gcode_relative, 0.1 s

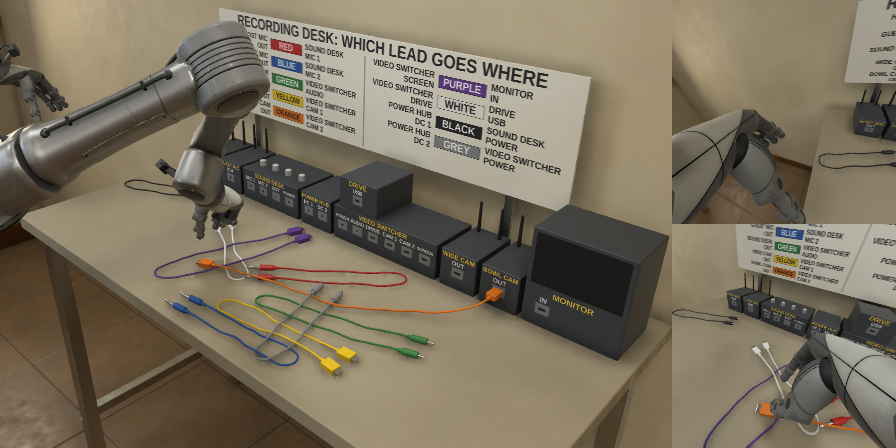R 533 -137 958, -6 41 -91, 99 14 0, 17, tips 15 28 134, 16 74 136, 7 47 80, -11 43 72. L 501 437 1093, 27 -33 -91, -77 -64 0, 104, tips 9 10 133, 25 -112 135, 6 -113 135, -11 -113 131. Base. Camera -208 -1187 1609, 65 61 -45, 68 -73 0

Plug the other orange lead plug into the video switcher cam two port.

T1 G91 G1 X0.6 Y-2.3 Z-10.3 A-0.2 B-0.3 C3.7 S16.6
